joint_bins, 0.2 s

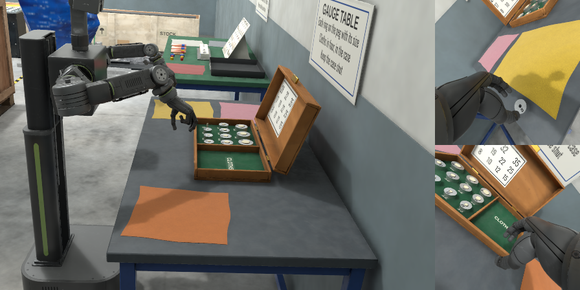R joints 133 80 -122 127 -105 69 -131, 461 -309 142, 0 0 -100, 100 0 0, 41, tips 12 13 105, 20 66 106, 6 66 106, -8 34 55, -18 33 50. L joints 115 113 -109 116 94 -63 -17, 367 464 62, 0 -1 -100, -94 34 0, 38, tips 12 -14 105, 20 -64 105, 5 -64 106, -8 -34 56, -18 -33 50. Torso joints 649. Base. Camera 471 -1783 703, 7 92 -39, 100 -5 7

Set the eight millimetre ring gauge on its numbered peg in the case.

128 128 128 128 128 128 128 129 128 128 128 128 128 128 128 128 128 128 128 128 128 128 128 128 128 127 128 128 129 128 122 128 129 128 128 127 128 128 127 128 128 128 128 128 128 128 128 128 128 128
